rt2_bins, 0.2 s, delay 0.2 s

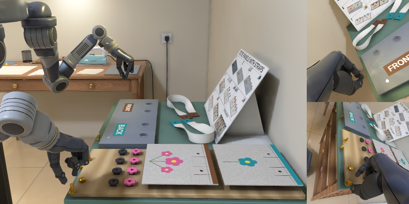R 325 -330 65, 3 5 -100, 50 86 5, 10, tips 15 29 125, 15 64 125, 6 44 74, -10 40 66, -21 39 60. L 372 441 129, 0 0 -100, -100 0 0, 0, tips 12 -39 123, 20 -48 125, 7 -44 68, -10 -42 61, -22 -40 55. Base. Camera 567 -1020 473, -5 95 -30, 100 4 -1

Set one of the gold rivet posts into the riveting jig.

0 128 128 124 128 128 128 229 128 128 128 128 128 128 128 128 128 128 128 128 128 128 128 128 128 128 128 128 128 255 128 128 128 128 128 128 128 128 128 128 128 128 128 128 128 128 128 128
